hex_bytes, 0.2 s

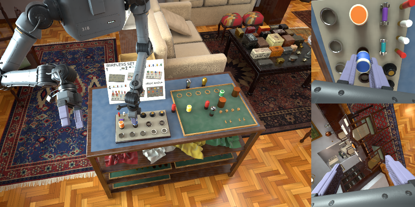R -314 674 488, 23 47 -85, 14 85 51, 94. L -132 1122 846, 1 100 0, 13 0 99, 30. Base. Camera 2030, 0 75 66, 100 0 0

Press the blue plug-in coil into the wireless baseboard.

800800800800800800000800800800800800800BE1800800800
